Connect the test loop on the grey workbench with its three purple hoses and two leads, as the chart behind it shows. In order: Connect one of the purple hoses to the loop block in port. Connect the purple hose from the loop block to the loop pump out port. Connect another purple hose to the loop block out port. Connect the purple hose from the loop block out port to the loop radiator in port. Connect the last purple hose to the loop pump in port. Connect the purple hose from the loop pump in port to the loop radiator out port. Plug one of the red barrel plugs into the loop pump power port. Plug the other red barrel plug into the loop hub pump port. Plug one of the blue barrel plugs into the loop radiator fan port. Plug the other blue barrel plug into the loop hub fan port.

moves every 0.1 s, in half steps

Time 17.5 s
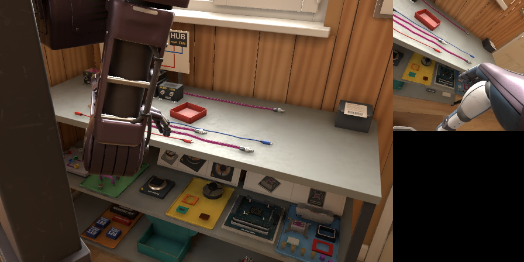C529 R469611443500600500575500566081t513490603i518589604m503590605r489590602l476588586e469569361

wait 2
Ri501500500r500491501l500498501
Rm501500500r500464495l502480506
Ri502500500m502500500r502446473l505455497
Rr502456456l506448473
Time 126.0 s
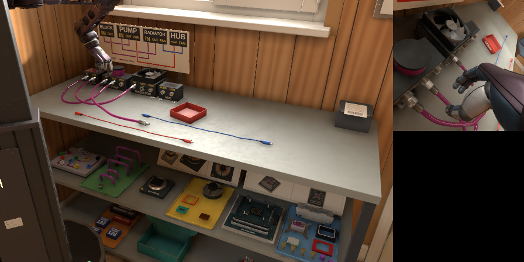C529 R401624608482598507593520468030t513519604i520561605m505561605r492533555l482533550e421536574

B478476440
B475473433
B474473432
B476475436
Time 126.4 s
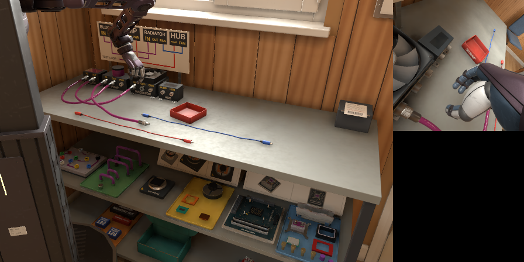C529 R440624589483598511585520451030t513519604i520561605m505561605r492533555l482533550e451536553

B480479445
B485484458
B491490474
R495500503499500498500
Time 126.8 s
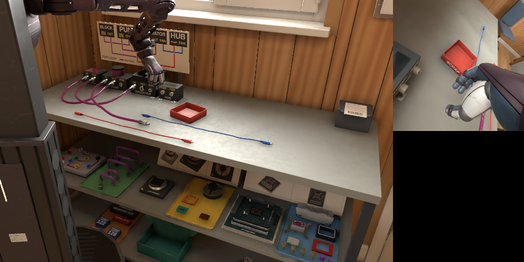C529 R458624575484598513579520442030t513519604i520561605m505561605r492533555l482533550e469536536

hold
hold
hold
hold
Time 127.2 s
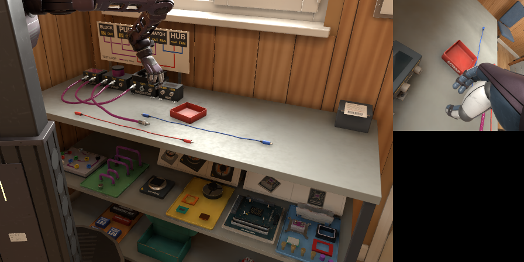C529 R458624576485598512579519442030t513519604i520561605m505561605r492533555l482533550e469536536

hold
hold
hold
R496498493499506498500
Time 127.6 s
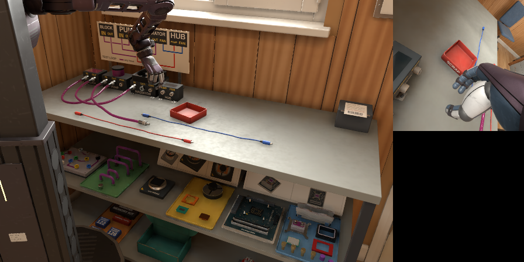C529 R458624576485598512579519442030t513519604i520561605m505561605r492533555l482533550e469536536

R495496487499512498500
R492496477499522498500e502492499
R490494469496530497500e502488499
R486492465496534497500e502492499
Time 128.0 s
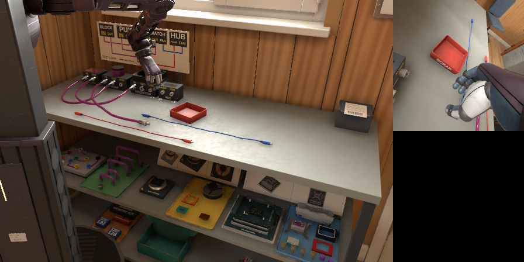C529 R456623571489598513569517430030t513519604i520561605m505561605r492533555l482533550e469535536

R487492464495536496500
R487494462495538496500
R487498462495538498500
R487500464495538498500
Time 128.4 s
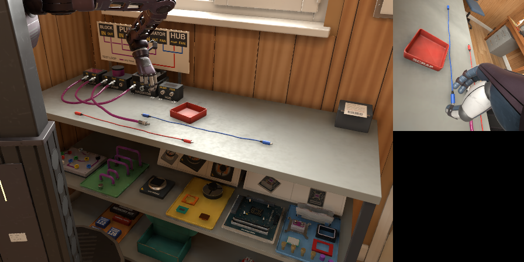C529 R454622563494599512548514414030t513519604i520561605m505561605r492533555l482533550e470535534

R489500463495538498500
R487502462495538498500
R487504462495538498500
R487506464495536498500
